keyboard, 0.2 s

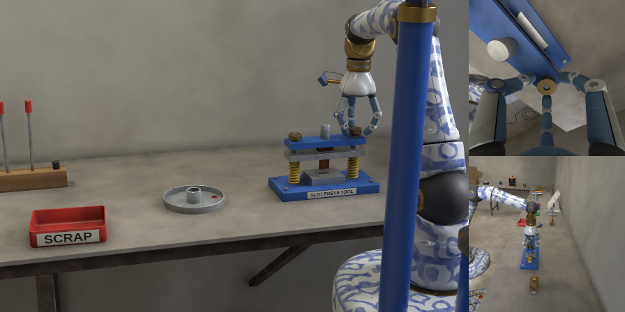R 306 498 1721, 0 100 0, 83 0 56, 44, tips 0 -30 146, 26 15 147, -26 15 146. Base. Camera 657, 0 32 95, 100 0 0

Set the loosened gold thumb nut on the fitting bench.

> d1 e24 x1
